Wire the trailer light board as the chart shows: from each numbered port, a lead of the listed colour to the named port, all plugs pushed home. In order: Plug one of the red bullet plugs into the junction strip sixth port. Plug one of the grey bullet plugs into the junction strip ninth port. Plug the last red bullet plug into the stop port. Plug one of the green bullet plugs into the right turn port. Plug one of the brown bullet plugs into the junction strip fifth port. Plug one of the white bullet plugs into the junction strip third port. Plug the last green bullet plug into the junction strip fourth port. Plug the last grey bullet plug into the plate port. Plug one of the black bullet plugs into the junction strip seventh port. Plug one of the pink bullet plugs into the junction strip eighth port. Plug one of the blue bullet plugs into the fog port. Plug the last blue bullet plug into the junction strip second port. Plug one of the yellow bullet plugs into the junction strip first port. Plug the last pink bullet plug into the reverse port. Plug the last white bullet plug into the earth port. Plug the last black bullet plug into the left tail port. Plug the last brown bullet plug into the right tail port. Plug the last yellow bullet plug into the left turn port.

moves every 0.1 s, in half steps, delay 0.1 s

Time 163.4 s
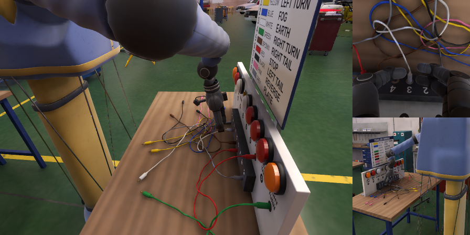C532 R537620420525597496515500599021t500478659i515521660m485521660e486503325

R486494499
R469490489500498500500
R451490476500492500500
R433490456500470500500
R424490443500448500500
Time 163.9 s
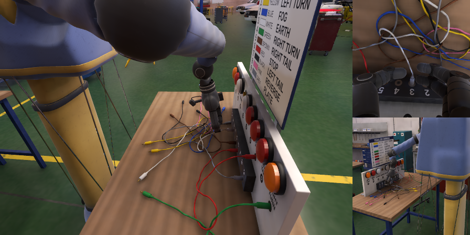C532 R531618418525597497512500599021t500478659i515521660m485521660e483502321

R429492438500436500500e394482403
R439494444499432503500
R446496450499428503500
R448496449501426502500
R447496447500426500500e404476438
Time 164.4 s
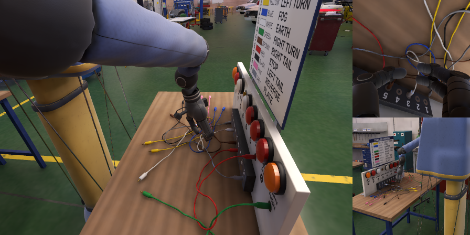C532 R514617403522597510457500590021t500478659i515521660m485521660e458498299

R446498445500426500500e415474450
R448498444498426501500e422476456
R448498444498426501500e428480463
R448498446498426501500e442478472
R448500446498426501500e452478478
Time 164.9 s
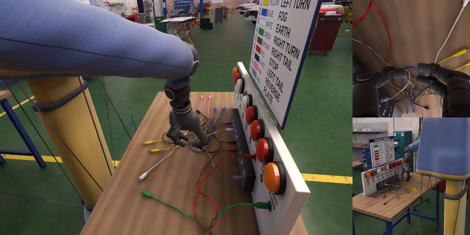C532 R500617388511597521410501543021t500478659i515521660m485521660e437492286

R448500446498426501500
R448500446498426501500
R448502446498426501500
R448502446498426501500
R450502445498426501500e483484493
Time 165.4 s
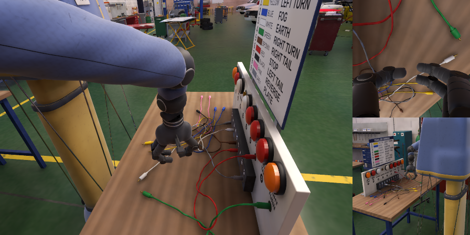C532 R486618373495597522403501476021t500478659i515521660m485521660e426487281

R450502445498426501500e483486493
R447506442497426499500e477486492
R442508438497430499500
R442512438498448501500
R447516444498470501500
